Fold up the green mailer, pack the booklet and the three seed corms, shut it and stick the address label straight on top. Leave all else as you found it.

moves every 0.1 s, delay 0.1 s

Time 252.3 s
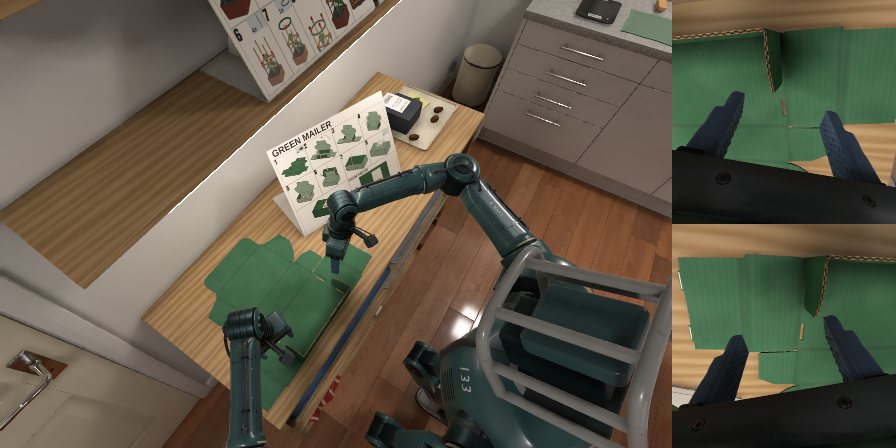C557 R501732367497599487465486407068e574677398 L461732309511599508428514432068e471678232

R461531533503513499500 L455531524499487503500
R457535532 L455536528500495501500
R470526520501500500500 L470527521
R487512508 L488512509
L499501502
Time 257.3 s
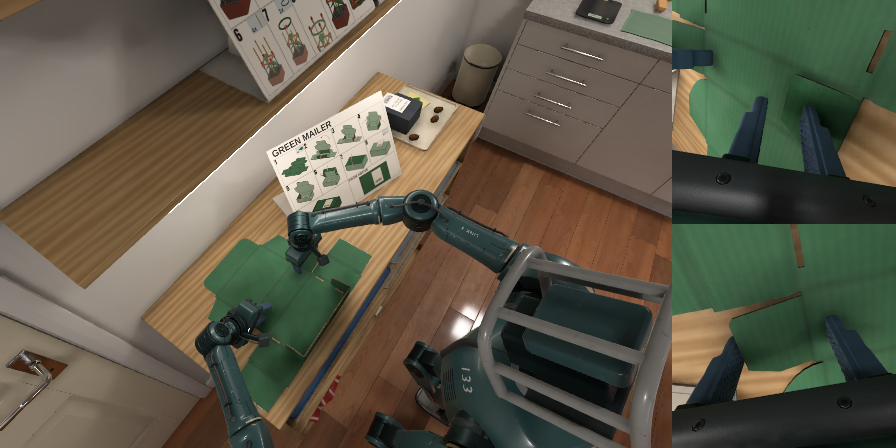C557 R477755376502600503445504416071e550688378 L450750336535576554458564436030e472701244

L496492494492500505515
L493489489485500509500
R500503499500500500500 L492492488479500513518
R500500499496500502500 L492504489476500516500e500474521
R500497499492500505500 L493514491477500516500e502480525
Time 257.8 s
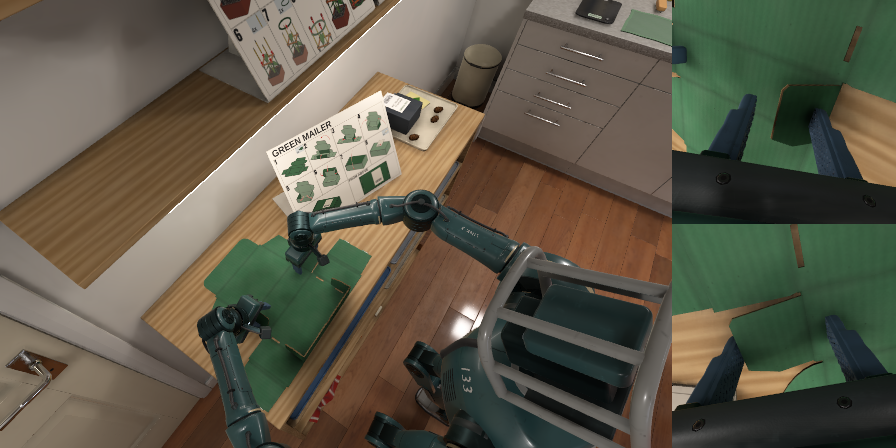C557 R477755376501600503445503416071e550688378 L448747331523591534450541424048e471694246

R499493499492500505500 L496515494483500511500
R498490497495500504500 L499510498491500506500
R495487493497500502500e499492500
R493486489498500501497
R490486485497500502500
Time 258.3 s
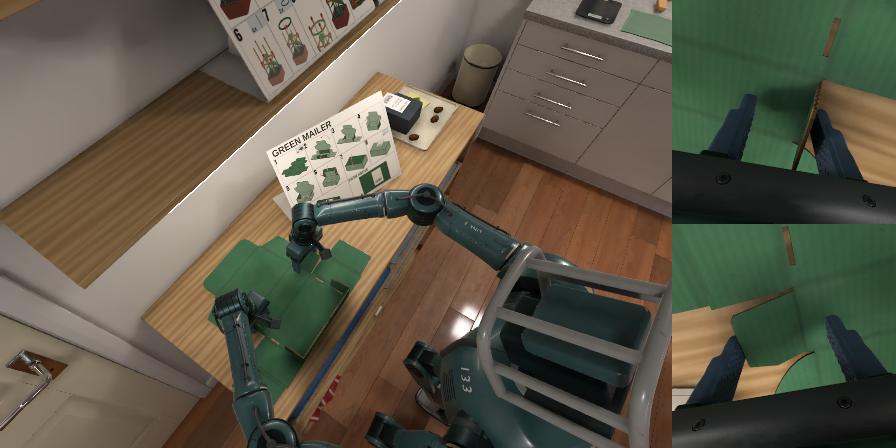C557 R476750374495600493445491417070e554687382 L446752329509599514446517417049e473689254

R489488482493500505488
R488490482486500509500
R490494484480499512483
R493497489477500515500
R495501491477500515483
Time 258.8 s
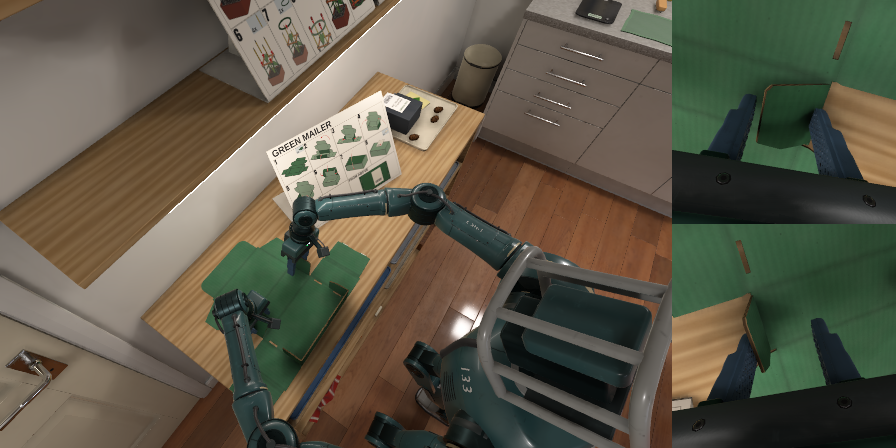C557 R471745366482594471449466421043e555688384 L446752329509599514446517418049e473689254

R495506493481500513500e518522513
R495510493485500510500
R495512492490500506500
R495514492494500504500
R496515494
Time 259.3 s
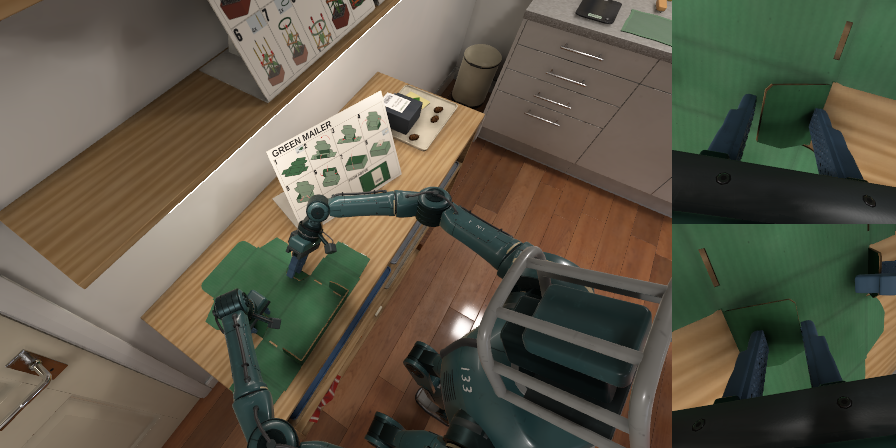C557 R468748362466578447457437435031e562699389 L446752329509599515446517418049e473689254

R498512497
R500496500
R502482502 L499497500
R506461505501500499500 L498476497501500499500
R513451508503500498511 L496455492502500498503
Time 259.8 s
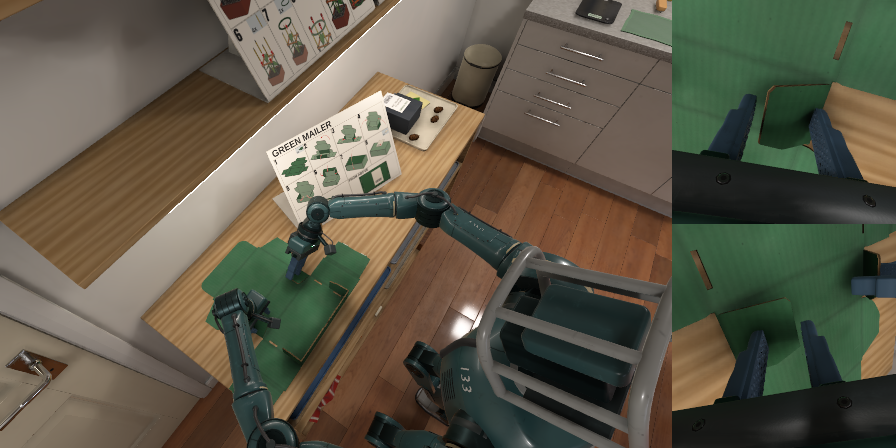C557 R468746362465577446458436436031e562700389 L446751329510598514446517418049e473689254

R527462518509500494500e519467517 L495453478503500498500
R541483528515500490521 L496468463503500498504
R549496535519500487500 L496483449503500498500
R552501535521500486512 L497493444502500498507e500496442
R552510532519500487500 L499507443498500501500
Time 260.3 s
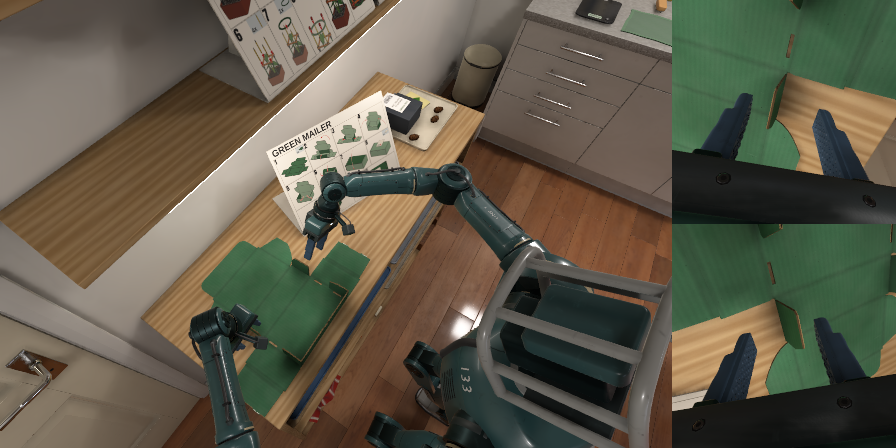C557 R489733376479593470449463422061e575684399 L444734309513597520447524419062e470682231

R550522526517500488509 L502520446494500503508
R549533521515500489500 L504531450491500505500
R545536515513500491500e523502509 L504535455489500506500
R529525508508500494500 L504524471492500505500
R511509503
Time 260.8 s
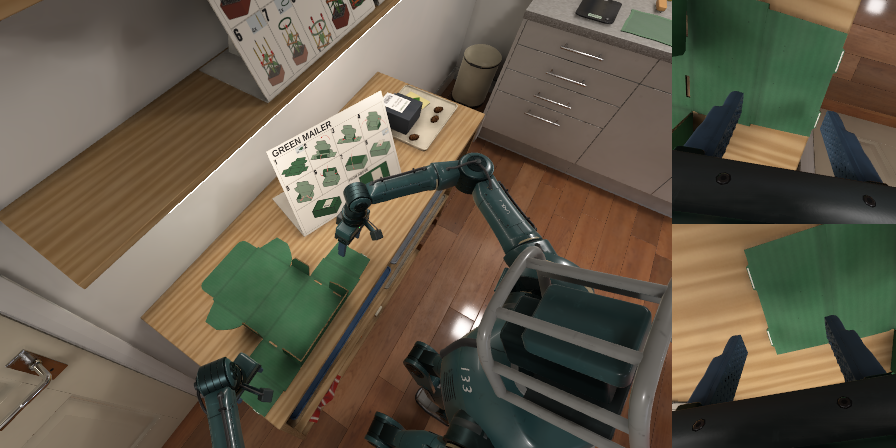C557 R511746385495600493445491417070e586683404 L446746286505600508446509417070e473684215

hold
hold
hold
L500500500
R498508496 L499509498
R495523490 L497525493
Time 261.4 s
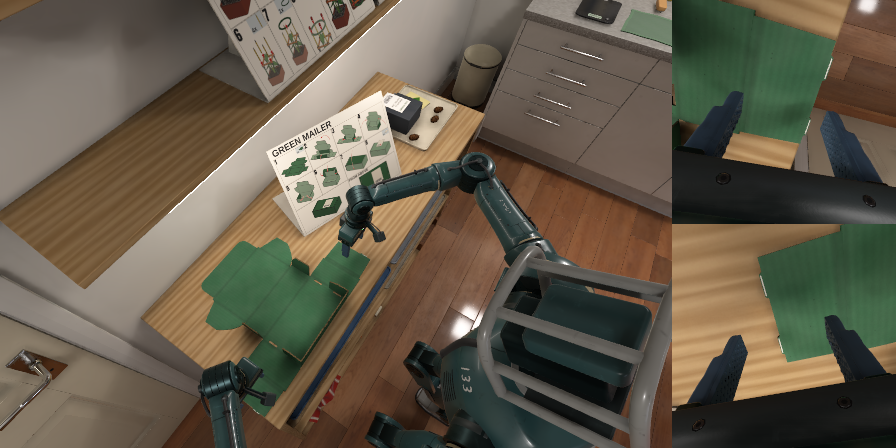C557 R512747385496600494445492417070e587683404 L446747285504600507446508416070e473684214

R492527486 L498529493
R492516486 L500517498
R493505489 L503504504
R494501491 L503500505
R494501491 L503501505
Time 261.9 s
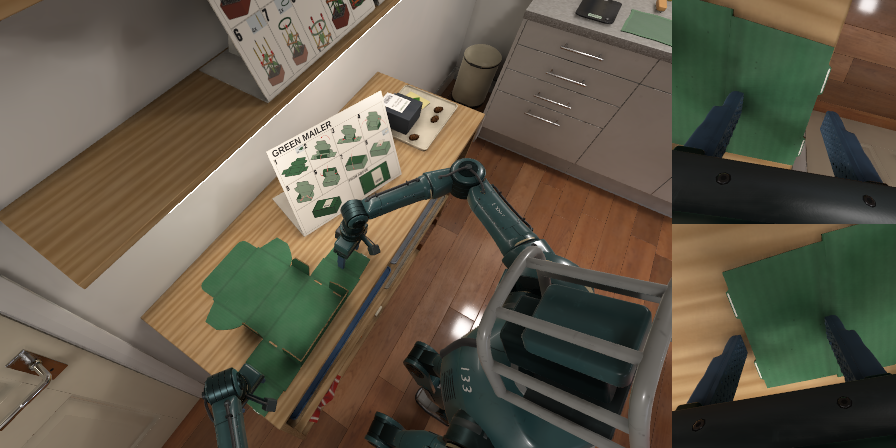C557 R509755380496600494445493417070e582687403 L446755284504600506446508416070e473688213

R495501491 L502501504
R497501494 L502499503
R497500495
R498498496 L502497502
R498496497 L502495502
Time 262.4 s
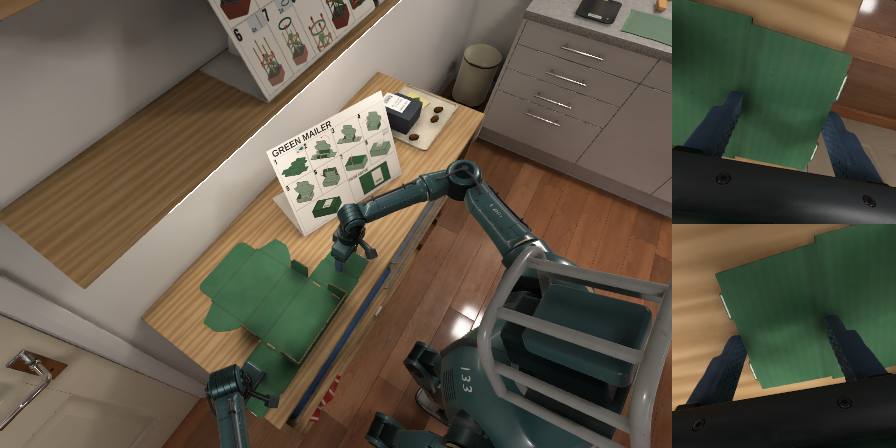C557 R507755378497600495445494417071e580687402 L446756285504600506446507416071e473688214

R498492497 L502491503
R498487496 L502487504
R496482493e499489499 L504483506
R494478490498500501500 L506479509502500499500
R492477487497499502500 L509477513502501498500
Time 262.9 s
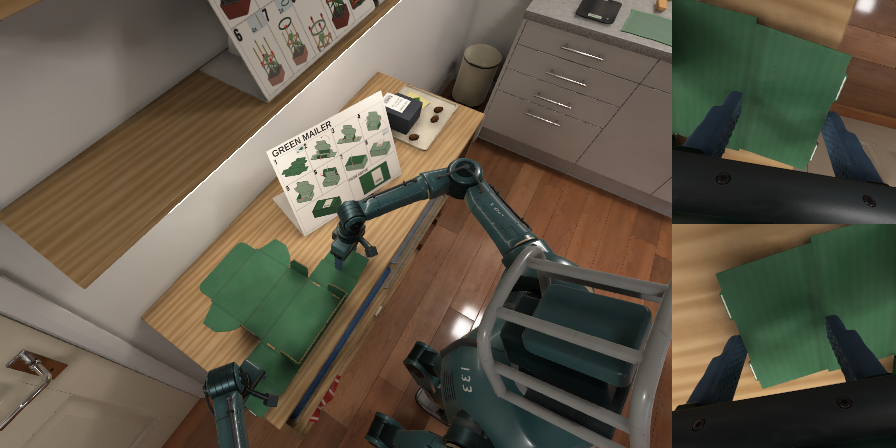C557 R507750377497600495445494417071e580685402 L446751285503600505446506416071e473686214

R490479484 L510478516503501498500e499491505
R497489494 L504488506e500492501
R509503513499500500500 L490502486500500500500
R516519525500500500500 L483519474
R514532522 L486532479
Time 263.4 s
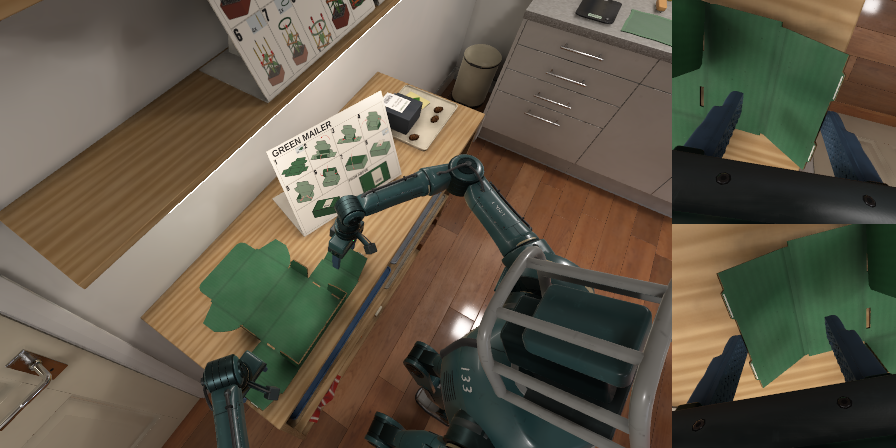C557 R507744377496600493445492417070e582683402 L446744285504600507446508417070e474684212

R505531506 L496531494
R493517491 L506517510
R489501485499500501500e489499496 L510501515502500499500
R493494490497500502500e496497499 L507494510503500498500
R497488495495500503500e505497503 L504489505505500497500
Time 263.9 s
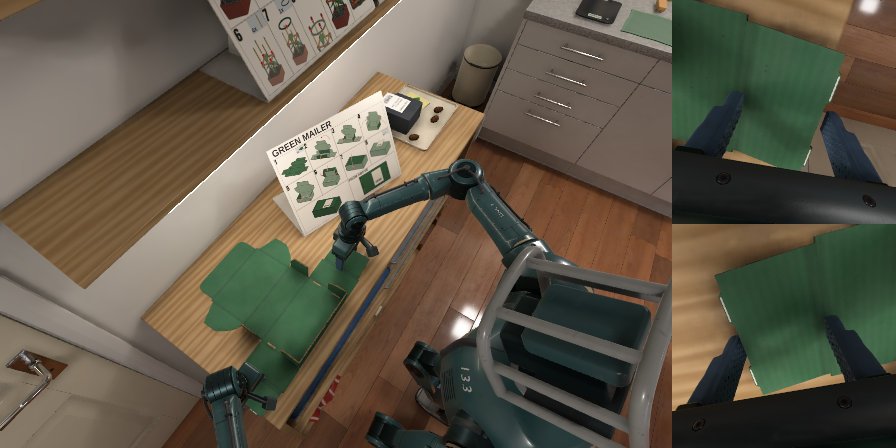C557 R507754377495600492446491417070e581687402 L446754285505600508446509417070e473687213

R497484494493500505500e509498505 L504484506507500496500
R496482493492500506500e509498504 L505481507509500495500
R495481491490500506500 L506481508510501494500
R494482489490500506497 L507482510510501493497
R493484488490500506500 L508484512509500493500
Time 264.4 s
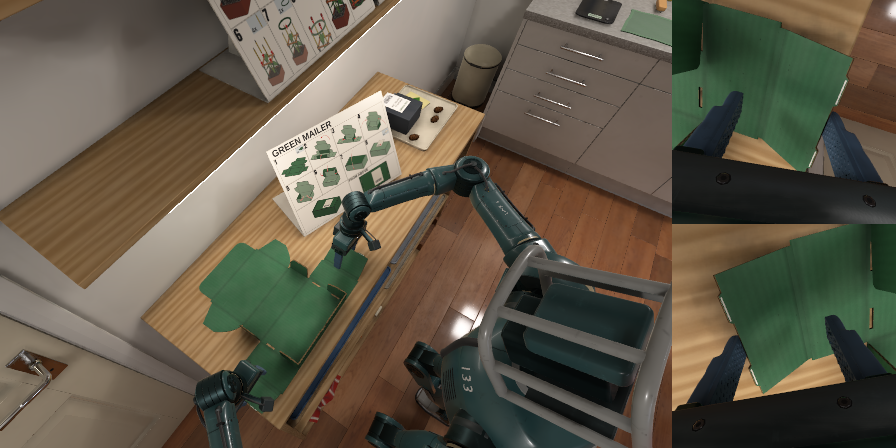C557 R505746375488597481446477419071e585685404 L448746287512597519447523418070e474686210

R493490488493499505485 L507489511507500495485
R493498490 L506497509503500498500
R495505493501500499479 L504505507499500501479
R498508497503500498500 L503509504497500502500
R500509500504500498479 L501510501496500502479
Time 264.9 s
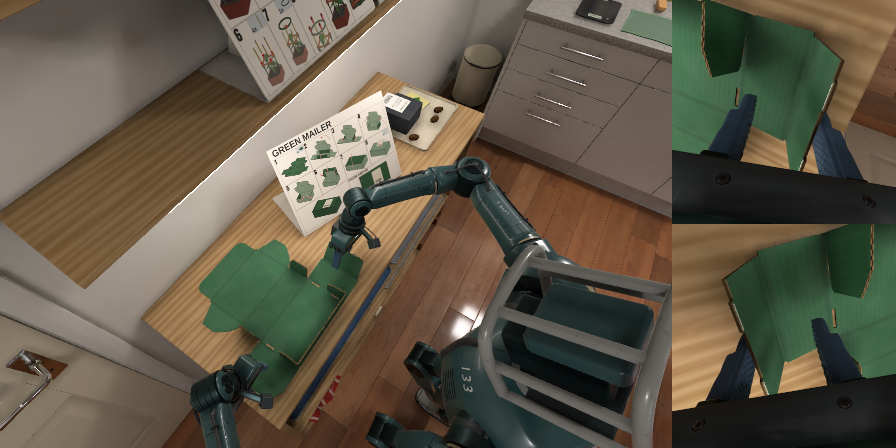C557 R502742370482595473448468421044e585686403 L451742292517595527448532421044e474686210

R501509501504500497500 L500510499496500502500
R501508502504500497480 L498509497496500503480
R502507504504500498500 L497508496496500503500
R502505504504500498485 L498505497496501502486
R501503501504500497500 L500502499496500502500
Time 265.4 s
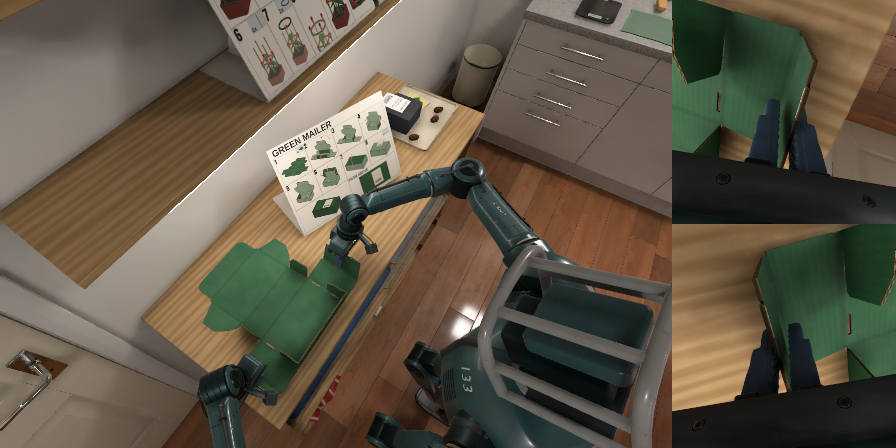C557 R503746371487597480447476419009e582686403 L450746291513597520447524419008e474686212

L501501501497500502500
R500500499501500499500
hold
hold
hold
